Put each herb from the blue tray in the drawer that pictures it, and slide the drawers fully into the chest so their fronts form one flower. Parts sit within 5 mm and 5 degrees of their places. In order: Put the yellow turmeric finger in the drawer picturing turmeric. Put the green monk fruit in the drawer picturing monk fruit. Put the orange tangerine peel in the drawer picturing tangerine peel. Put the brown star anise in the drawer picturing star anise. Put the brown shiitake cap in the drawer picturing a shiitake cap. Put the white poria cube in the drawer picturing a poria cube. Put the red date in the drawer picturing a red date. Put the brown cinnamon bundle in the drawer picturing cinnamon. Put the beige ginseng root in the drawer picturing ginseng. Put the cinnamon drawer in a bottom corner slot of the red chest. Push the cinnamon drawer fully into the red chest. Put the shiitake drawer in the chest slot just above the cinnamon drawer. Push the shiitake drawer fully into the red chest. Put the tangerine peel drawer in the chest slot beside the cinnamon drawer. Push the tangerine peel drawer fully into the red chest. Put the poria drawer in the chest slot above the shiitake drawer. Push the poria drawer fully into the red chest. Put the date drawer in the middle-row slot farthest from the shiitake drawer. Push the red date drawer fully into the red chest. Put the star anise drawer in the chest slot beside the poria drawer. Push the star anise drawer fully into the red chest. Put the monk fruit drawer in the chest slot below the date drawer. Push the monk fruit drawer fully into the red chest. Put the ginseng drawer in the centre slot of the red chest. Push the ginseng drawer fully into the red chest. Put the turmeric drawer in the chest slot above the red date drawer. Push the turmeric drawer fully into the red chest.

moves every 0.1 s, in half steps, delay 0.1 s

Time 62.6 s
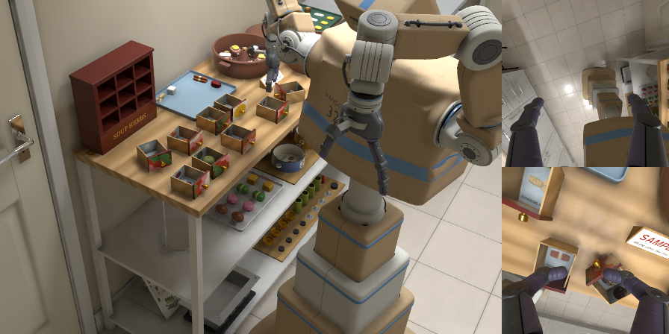C538 R525768697500600500525500597049t500467631i500533632e516646677 L552683479500600500432500574126t500575646i500426647e608624507

hold
hold
hold
R499498498
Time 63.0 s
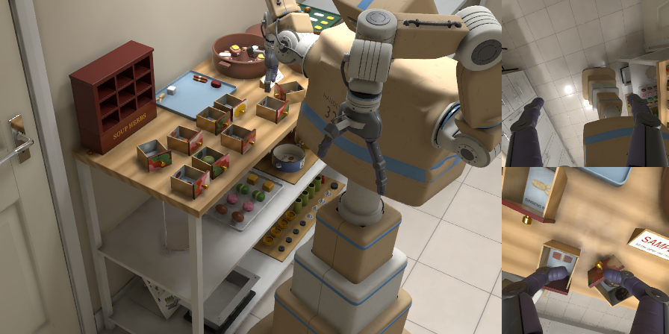C538 R524768697500600500525500597049t500467631i500533632e514646676 L552682479500600500432500574126t500575646i500426647e605624505

hold
hold
hold
hold
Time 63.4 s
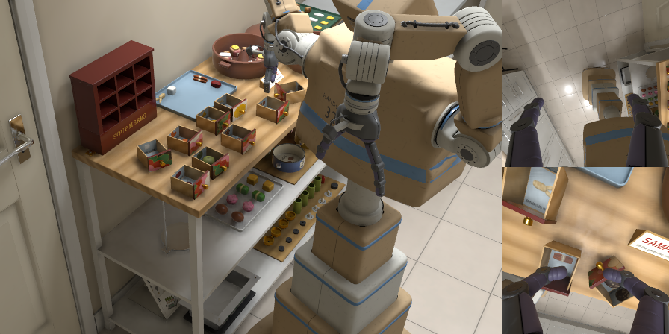C538 R524768696500600500525500597049t500467631i500533632e514646676 L551683479500600500432500574126t500575646i500426647e605624505

R502490501
R502482499
R502478499
R502480499e489492487
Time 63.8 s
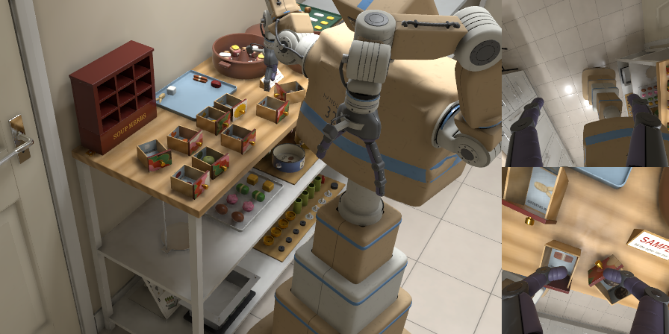C538 R524766696500600500525500597049t500467631i500533632e514645675 L551682479500600500432500574126t500575646i500426647e605624505

hold
R504494501
hold
hold
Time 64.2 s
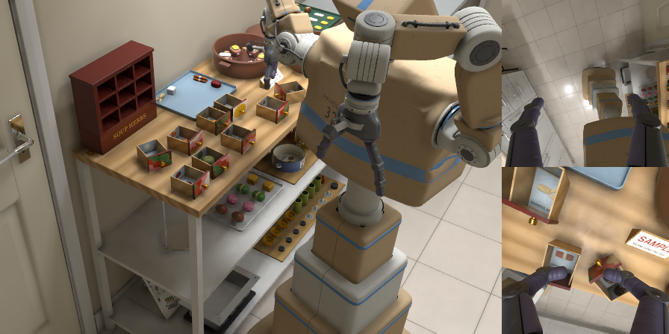C538 R524764696500600500525500597049t500467631i500533632e513644673 L551682479500600500432500574126t500575646i500426647e605625505

hold
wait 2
R504498499
hold
hold
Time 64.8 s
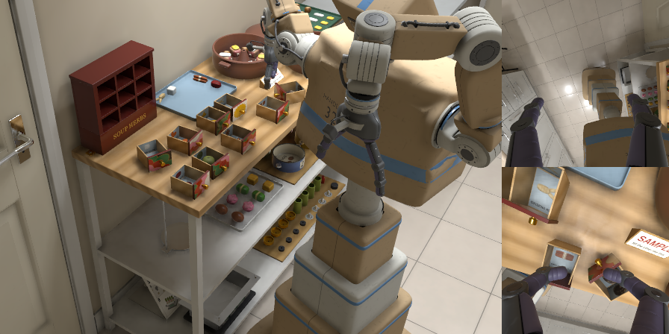C538 R524764696500600500525500597049t500467631i500533632e513644673 L551682479500600500432500574126t500575646i500426647e605625505

hold
Rt500498502i500502501
Rt500491509i500511509
Rt500477515i500525515
Rt500470513i500530513
Rt500473506i500525506
